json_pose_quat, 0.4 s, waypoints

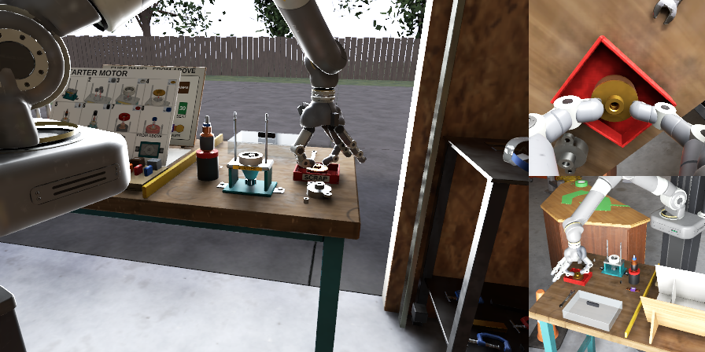R 691 -159 31, 0 0 -100, 85 -52 0, 28, tips 0 -27 158, 30 124 157, 0 25 160, -30 125 157. Base. Camera -167 -529 329, 79 50 -34, 54 -84 1
{"arm": {"position": [0.691, -0.159, 0.031], "rotation": [0.000, 0.871, 0.490, -0.001], "gripper": 0.028, "thumb": [0.000, -0.027, 0.158], "index": [0.030, 0.124, 0.157], "middle": [0.000, 0.025, 0.160], "ring": [-0.030, 0.125, 0.157]}, "base": [0.000, 0.000, 0.000]}

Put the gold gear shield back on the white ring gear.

{"arm": {"position": [0.691, -0.159, 0.030], "rotation": [0.001, 0.871, 0.491, 0.000], "gripper": 0.020, "thumb": [0.000, -0.023, 0.158], "index": [0.030, 0.125, 0.157], "middle": [0.000, 0.020, 0.160]}, "base": [0.000, 0.000, 0.001]}
